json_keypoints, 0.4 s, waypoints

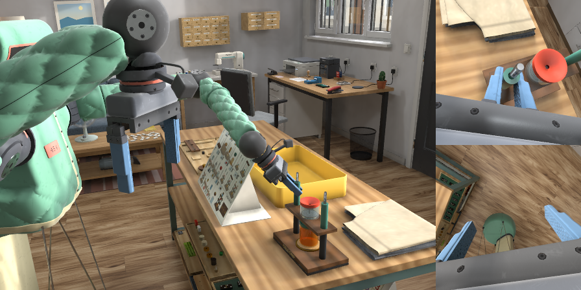R 587 -654 520, 0 0 -100, -43 -90 0, 110. L 917 -33 180, 68 -13 -73, -18 -98 1, 18. Base. Camera 708 -1216 742, -3 95 -32, 100 2 -5
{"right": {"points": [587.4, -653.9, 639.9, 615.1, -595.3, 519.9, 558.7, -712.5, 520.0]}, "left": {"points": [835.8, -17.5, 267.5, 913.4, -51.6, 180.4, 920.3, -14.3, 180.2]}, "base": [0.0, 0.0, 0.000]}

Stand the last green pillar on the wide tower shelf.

{"right": {"points": [587.3, -653.7, 639.9, 615.1, -595.1, 519.8, 558.7, -712.2, 520.0]}, "left": {"points": [834.6, -16.8, 264.3, 911.2, -56.8, 177.3, 920.2, -7.7, 177.0]}}
